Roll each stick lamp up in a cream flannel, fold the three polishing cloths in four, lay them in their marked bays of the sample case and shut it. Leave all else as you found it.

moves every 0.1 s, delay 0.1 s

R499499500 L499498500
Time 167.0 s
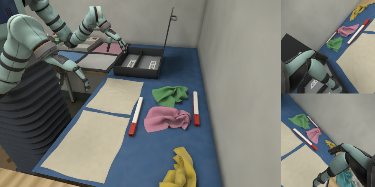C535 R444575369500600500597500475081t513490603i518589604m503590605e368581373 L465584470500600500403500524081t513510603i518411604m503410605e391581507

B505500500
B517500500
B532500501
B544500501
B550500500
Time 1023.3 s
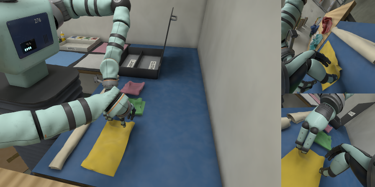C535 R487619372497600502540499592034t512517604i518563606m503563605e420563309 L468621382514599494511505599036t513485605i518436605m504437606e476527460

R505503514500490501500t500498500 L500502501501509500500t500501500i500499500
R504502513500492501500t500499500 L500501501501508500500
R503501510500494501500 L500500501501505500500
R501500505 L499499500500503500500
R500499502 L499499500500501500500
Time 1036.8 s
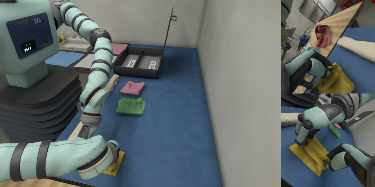C535 R477623330500600500524500597000t514537603i518545605m504546604e404563297 L456624336510599498535499594000t512465603i518455605m504454605e457555427

R501494505502500499500 L500494504502499499500
R502490509505500498500 L501490508504498498500
R502487512506500498500 L501487511506498498500
R503485514507500498500 L502484513507498498500e506479500
R504483516508500498500 L502483514507498497500e505477500
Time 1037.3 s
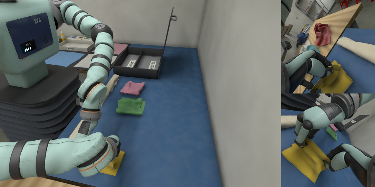C535 R478620333502600507524493597000t514537603i518545605m504546604e404563297 L457620340512599505532491594000t512465603i518455605m504454605e459550427

R504483517509500498500 L502483515508498497500e504479500
R504484517509500497500 L502484516509498498500e503481500
R504486517509500497500 L503486516509498498500
R504489517509501498500 L503489516509498497500
R504492517509501498500e503506505 L502492516509498497500
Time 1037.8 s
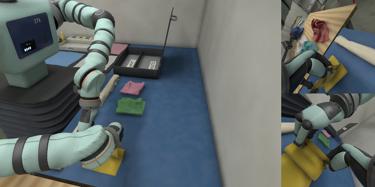C535 R481612343506597523524476594000t514537603i518545605m504546604e404564298 L459612348517596521528475593000t512465603i518455605m504454605e462538428

R503496517510500497500e503508506 L503496516509498497500
R504499517510500497500 L503499516509498497500
R504501517510500497500 L503501517510498497500
R504502518510500497500 L503501517510498497500
R504503518510500497500 L503502518510498497500
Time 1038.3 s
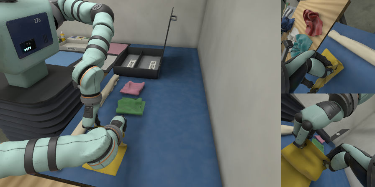C535 R483612352511591541522458588000t514537603i518545605m504546604e405570301 L462611357521590538522458588000t512465603i518455605m504454605e462532428

R504502518510500497500 L503503518510498497500
R504502517509500498500e503521517 L503503516509499496500
R503502516509500498500e503521518 L502502514508499497500
R502502513507500498500e502515515 L501502513507499497500
R502501510505501498500e502511512 L501501510506499498500
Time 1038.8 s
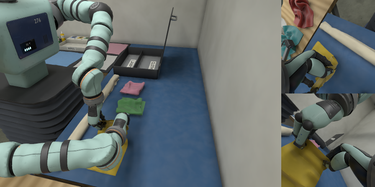C535 R486613361514581557520442579000t514537603i518545605m504546604e406580309 L464613366525581553517443580000t512465603i518455605m504454605e461531426

R501500506503501499500 L500500506504499499500
hold
hold
hold
R498498497 L497499497498500501500
R497497492500499500500e500502501 L496498493496501501500
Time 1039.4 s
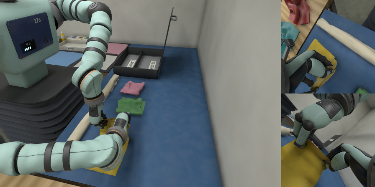C535 R486614363515579559520439576000t514537603i518545605m504546604e406583312 L465614368526578557515438577000t512464603i518455605m504454605e460531425

R497497488e499503502 L496498490495501501500
R496498487e499501500 L495498488494501502500
R495497486 L495497487493502502500
R495497484 L494498486493502502500
R495498484e499502501 L494498486494502502500e499514500
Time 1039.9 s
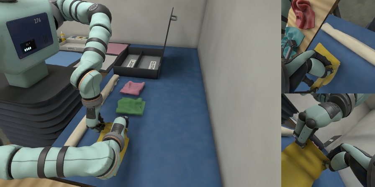C535 R485614357515579560519438576000t514537603i518545605m504546604e404583311 L463613362524584549519446582000t512465603i518455605m504454605e459532425

R496498485 L495498487494502502500e500518502
R496498486499499500500 L495499487493502502500e500518502
R496499486498499500500e500499499 L495500487493501502500e498515499
R496501486497500500500e500502502 L494502488494501502500
R495502486497500501500 L494503487494502501500
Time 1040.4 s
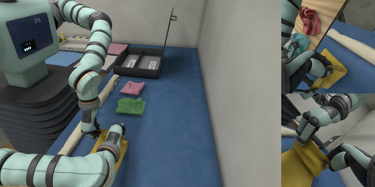C535 R482614348515579559519439577000t514537603i518545605m504546604e403583310 L461614353522589539523456587000t512465603i518455605m504454605e459539425

R495503487496500501500 L494504487494502501500
R496504487495500501500 L494504488494502501500
R496504488495500501500 L495505489494502501500
R496504488496500501500 L496505490494502502500
R496505489496500502500 L496505490494502502500
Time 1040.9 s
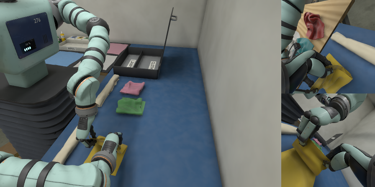C535 R480617340514583553520445581000t514537603i518545605m504546604e402583309 L459617346522593529527466590000t511465603i518455605m504454605e456544423

R497505490496500501500 L495507490494502501500
R496506490495500501500 L495508490494501501500
R496507490495500501500 L496508491495501502500
R497508491496500501500 L496508492495501502500
R497507492496500501500 L497508493495501501500
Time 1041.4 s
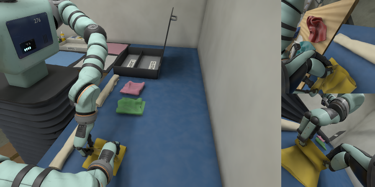C535 R478621334512587547521452585000t514537603i518545605m504546604e402581308 L457621340519596520530475592000t511465603i518455605m504454605e453550421

R497506494497500501500 L497507494495501501500
R498504496497500501500 L497505496496501501500
R499501498 L498502499
hold
R499498501
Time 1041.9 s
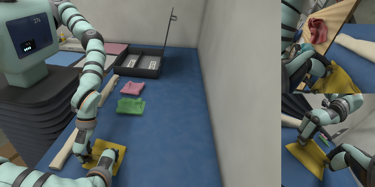C535 R477625330510590543522456587000t514537603i518545605m504546604e402581307 L456625336517598513532482593000t511465603i518455605m504454605e450555420

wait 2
R500499502 L499499502
R500501503 L499500503
R500501503 L499501503
R499500502 L499501503
Rt500504498i500495498m500499500 Lt502493498i499504498m500502499
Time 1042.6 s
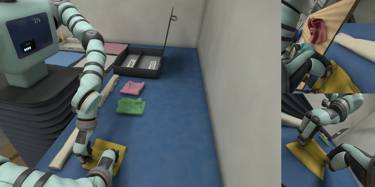C535 R478626330510590543522456587000t514537603i518545605m504546604e402581308 L456626336517598513532482593000t511465603i518455605m504454605e450555421

Rt499497501i500501500m499502501 L499498501499500500500t502501500i499499500m500499500
R499498500t499490502i500506501m499506502 L499497500498500500500t501508501i500493500m500494500
Rt499491502m500505501 L499497500498500500500t501507501i500496500m500497500
R499497499t500487501i500509500m500508500 L499498500498500501500t501511501i500491501m500492501
R499496499t500496501i500503500m500502500 L498497500497500501500t500504501i500497501m500497501
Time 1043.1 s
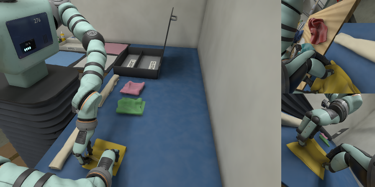C535 R477626330510590543522456587007t513530604i518549605m503550605e402581308 L456626336517598511532484593006t512470604i518451605m503450605e451555421

R498496499t500493500i500506500m500506500 L498497500497500500500t500508500i500492500m500493500
R498496499t500498500i500502500m500502500 L499497500497500500500t500502500i500498500m500498500
R499494498499500500500t500495500i500505500m500505500 L499495501497500501500t500505500i500494500m500495500
R499492497498501500500t500499500i500501500m500501500 L498492501497499501500t500501500i500499500m500499500
R499489497496502501500t500497500i500503500m500503500 L498489501497499501500t500504500i500497500m500496500
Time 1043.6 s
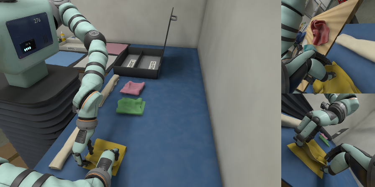C535 R477625329510590542522457587021t513522605i518556605m503556605e402580307 L456625335516599506533489594021t512477605i518444605m503444605e452556423

R499486497495502502500 L499487501497499501500t500502500i500499500m500498500
R499483497495502502500i500502500m500502500 L498485501496498501500t500503500i500498500m500497500
R499482497494503502500t500498500i500502500m500502500 L498484502496498501500i500498500
R499483496494503503500 L498484502497499501500e507489504
R499484497494503503500 L498485501497499500500t500501500
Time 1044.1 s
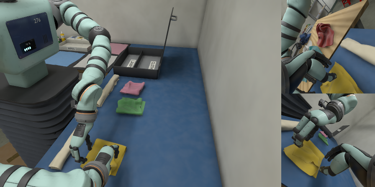C535 R477618326509594533527466590027t512520605i518559605m503559605e399576302 L455619335514599500530496595028t512481605i518441605m503440605e457552426

R500486498495502502500 L498487501498498500500
R500489499497502501500 L499489502498499501500
R499493500498501500500
hold
R499498501 L499498501
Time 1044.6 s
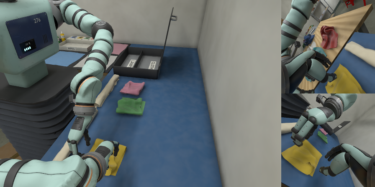C535 R477612324507597525532474591029t512519605i518560605m503560605e397572299 L455613334513599496528500596029t512481605i518440605m503440605e460548428

hold
R499498500 L499498502
R497495498499503501500 L502499505500499500500
R494493494498505501500 L505499508
R492491491497507501500 L507499511499499501500
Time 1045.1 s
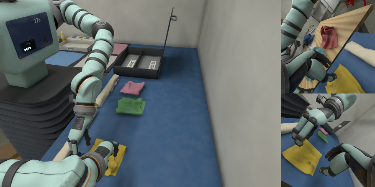C535 R477611323507597524533475591029t512519605i518560605m503560605e397572299 L455613335513599497528500596029t512481605i518440605m503440605e460548428

R491490489497508501500 L509499513499499502500t500501500i500499500m500499500
R491488488497509502500 L511499514499499502500
R490488487496510502500 L512500514499499502500
R490488487496510502500 L512500514500499502500
R489488487496510502500 L511499514500499502500
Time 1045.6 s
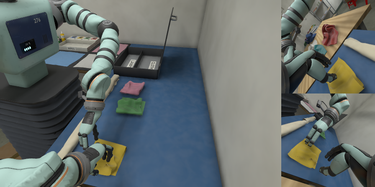C535 R472607316508598517548482586029t512519605i518560605m503560605e388568293 L461614341510599495526502597031t512482605i518439605m503439605e465549435

R489489488496511501500 L510500514499499502500
R489489489497511501500 L509500513499500502500
R489490491498511502500 L507500510499500502500
R489492493498511502500 L506501508
R489493495499511501500 L504501506499500501500
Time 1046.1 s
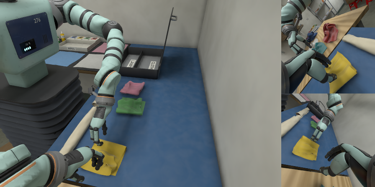C535 R467601309507599509566489575029t512519605i518560605m503560605e378561289 L467615347506600494525504597031t512482605i518439605m503439605e468551442

R489494497499511501500 L503501505499500501500
R487494497499512502500 L503503505
R486494498499513502500 L502504505499500501500
R485495499500514501500 L502505504
R484495499500514501500 L502505504
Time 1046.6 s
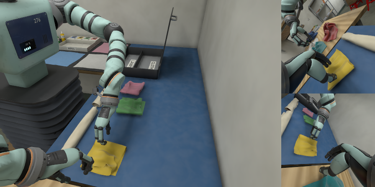C535 R460599306506600505581493558029t512519605i518560605m503560605e368554286 L469617350504600492525506597031t512482605i518439605m503439605e468554445

R483495499499514502500e482475497 L501505504
R482495500499514502500e482472498 L501505503499500500500
R482495501500514501500 L501505503
R482495501500515501500 L501504503499500501500
R482496501500515502500 L500504503
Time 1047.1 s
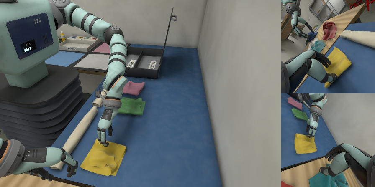C535 R451597305505600503594495533029t512519605i518560605m503560605e357540286 L470621351504600491525507597031t512482605i518439605m503439605e468557446

R482496502499514502500 L500502502
R482496502499513502500
R483496502500513501500 L500499501
R484496502500512501500
R485496501500511501500
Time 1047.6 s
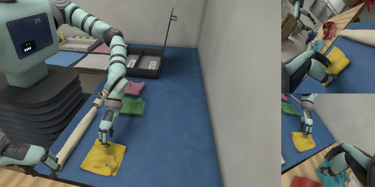C535 R442596305502600501600498507029t512519605i518560605m503560605e350529287 L471622351503600491525508597031t512482605i518439605m503439605e467559446

R486496501500511501500
R488496502499510501500
R490497502499508501500
R492497501500506501500
R495498501500503501500
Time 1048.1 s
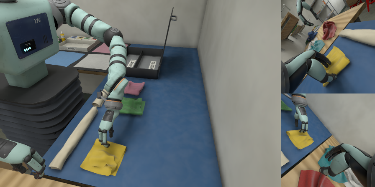C535 R435594305501600500599499487029t512519605i518560605m503560605e342534289 L471622351503600491525508597031t512482605i518439605m503439605e467559446

hold
hold
hold
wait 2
R499497502 L499498502
hold
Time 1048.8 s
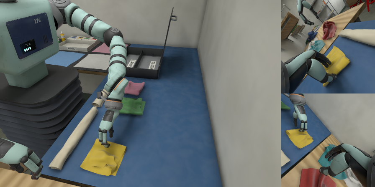C535 R434594305500600500599500485029t512519605i518560605m503560605e341534290 L471622351503600491525508597031t512482605i518439605m503439605e467559446

hold
hold
L499501501
L499503501
L499505500
L499507500499500500500
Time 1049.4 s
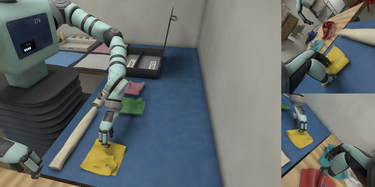C535 R434594305500600500599500485029t512519605i518560605m503560605e341534290 L471623351503600491525508597031t512482605i518439605m503439605e467560446

L499507500
L499506500
L498505500
L499504501
L499501501
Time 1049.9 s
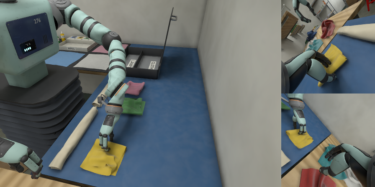C535 R434594305500600500599500485029t512519605i518560605m503560605e341534290 L470628351503599490525509597031t512482605i518439605m503439605e465563445

hold
hold
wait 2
L499499501
hold
L500499501t501499500m500501500
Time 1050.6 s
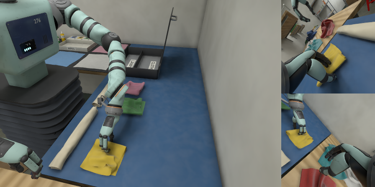C535 R434594305500600500599500485029t512519605i518560605m503560605e341534290 L470629350503599490525509597031t512482605i518439605m503439605e465564445

L499499501t501495499i500503499m500502499
L499499500t500497500i500502500m500503500
Lm500501500
L499498500t500495499i500503500m500502500
Lt501489498i500507499m500504499
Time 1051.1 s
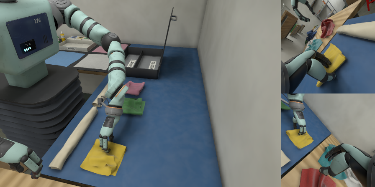C535 R434594305500600500599500485029t512519605i518560605m503560605e341534290 L470629350503599490525509597026t513479604i518441605m503441605e464564444

L499499500t501491498
L499499500t501490497i499507498m500505499
L499498500t501492498i499506499m500504499
L499498500
L498499500t500496499m500503499
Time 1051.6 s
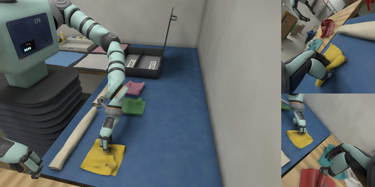C535 R434594305500600500599500485029t512519605i518560605m503560605e341534290 L470629349503599490525509597006t514467602i517450604m503447604e464564444

L498500500t500496499i500503499m500503500
L499500500i500503499
L499500500t500495499i500503499m500503500
Li500503499
Lt500494498i500503499
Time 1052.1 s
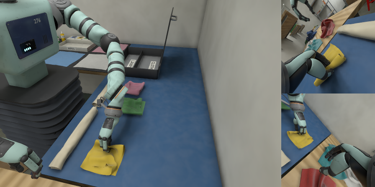C535 R434594305500600500599500485029t512519605i518560605m503560605e341534290 L470629349503599490525509597003t514466602i517452603m503449604e463564443

L499499501i500504500m500502500
Lt500493498
Li500504499m500502500
Li500504498m500503499
Lt500491497i500505498
hold
R499495501e501497500 L499496501e495503500
R499488501e500491500 L499488501e489503501
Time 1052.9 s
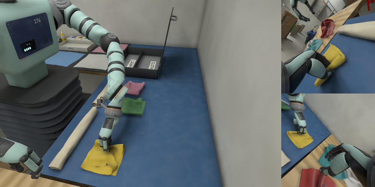C535 R434594305500600500599500485029t512519605i518560605m503560605e341534290 L470629349503599490525509597002t514466603i517453604m503451604e464564443

R498480502e500482500 L499480501m500502499e485497500
R498474502e500476500 L499474501499500499500e485492500
R498472501e501475500 L499473502e486489499
R499475501e501474499 L499476502e486487497
R500478501e502473499 L499479502e487485495
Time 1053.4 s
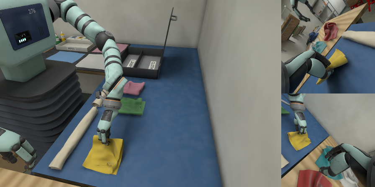C535 R434583305500600500599500485029t512519605i518560605m503560605e340525290 L470618349504599489525509596000t514465603i517453604m503452604e457562444

R500478501e502473499 L499479501e487485495
R500479501e502473499 L500479501e487485494
R499482501e503475499 L499483501e485486493
R499488501e503480499 L498489502500500500500e485489492
Re503490499 L498496501e490497494
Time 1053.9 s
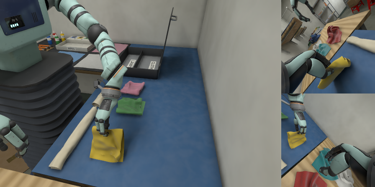C535 R434572305500600500599500485029t512519605i518560605m503560605e342510289 L470608349503599489525509596000t513465603i517453604m503452604e450554442

L499499501
hold
R500498502
hold
hold
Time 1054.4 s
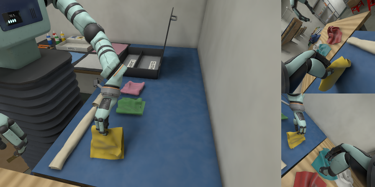C535 R434572305500600500599500485029t512519605i518560605m503560605e342507289 L470607349503599490525509596000t513465603i517453604m503452604e448553441

hold
hold
L500493506500497500500
L501488512501493501500e514497519
L501485516501491501500e517496523
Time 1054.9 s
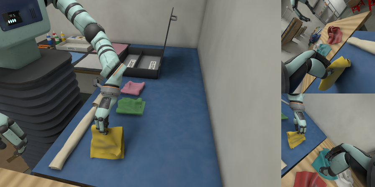C535 R434572305500600501599500485029t512519605i518560605m503560605e342507289 L470606350504599490523509597000t513465603i517453604m503452604e449553443

L501483518501491501500e514498524
L501482520501490501500e512499524
L502481522500489501500
L502481522500488501500
L502482523501487501500e503503522
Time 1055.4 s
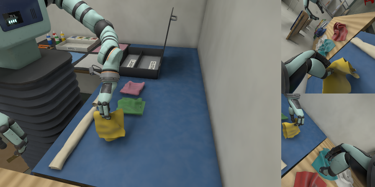C535 R434572305500600501599500485029t512519605i518560605m503560605e342508289 L471598359504600492504508600000t513465603i517453604m503452604e456552457

L502483524501487501500e501504521
L503486525501488501500
L503488525501488501500
L503489526500487501500
L503490528500487501500
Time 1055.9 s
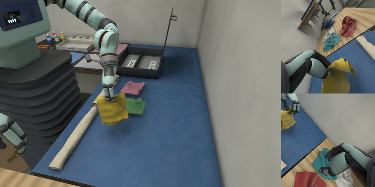C535 R434572305500600500599500485029t512519605i518560605m503560605e342507289 L473590372504600494479506598000t513465603i517453604m503452604e458554470

L502490529500486501500
L503490530500486501500
L503491532501486501500
L503491533501485501500
L504491534500485501500
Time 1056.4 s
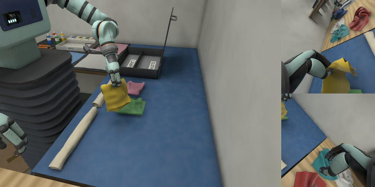C535 R434572305500600500599500485029t512519605i518560605m503560605e342507289 L475585388504600495454506589000t513465603i517453604m503452604e457555484

L504492535500485501500
L504492535501484500500
L504493536501484500500
L505494536500484501500
L506495535500484501500
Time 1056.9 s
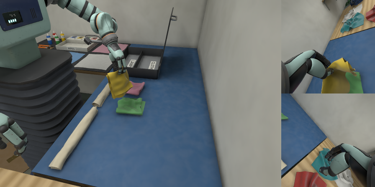C535 R434572305500600500599500485029t512519605i518560605m503560605e342507289 L477581407505600496430506571000t513465603i517453604m503452604e453556498

L506496535501485501500
L507496535501485500500
L507497535501485500500
L507498534500485500500
L508498533500485500500
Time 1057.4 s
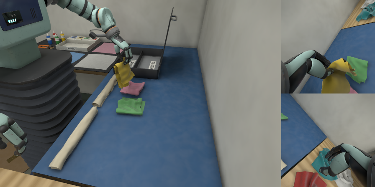C535 R434572305500600500599500485029t512519605i518560605m503560605e342507289 L481579426504600497412505547000t513465603i517453604m503452604e448554511

L508498534501484500500
L508498534501484499500
L508498534500485499500
L507498535500485499500
L507498535501484499500
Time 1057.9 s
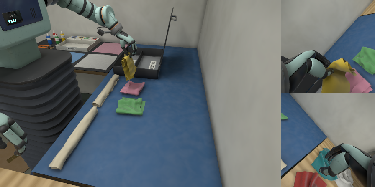C535 R434572306500600500599500485029t512519605i518560605m503560605e342507289 L486579445506600498402506519000t513465603i517453604m503452604e442551522

L508497535501484499500
L508498535501485499500
L508498535501485499500
L508498535500485498500
L508498534500485498500
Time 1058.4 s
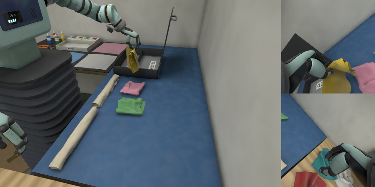C535 R434572306500600500599500485029t512519605i518560605m503560605e342507289 L490578464507600501401507490000t513465603i517453604m503452604e436547530

L508498534501484499500
L508498534501485499500
L508499534501485498500
L508499534501485498500
L507498533501486499500
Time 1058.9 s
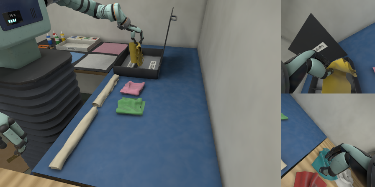C535 R434572306500600500599500485029t512519605i518560605m503560605e342507289 L495578483510599504408510462000t513465603i517453604m503452604e430544536

L507498533501486499500
L508499534501486498500
L508501534501485498500
L509501535502485498500
L511502535502485498500
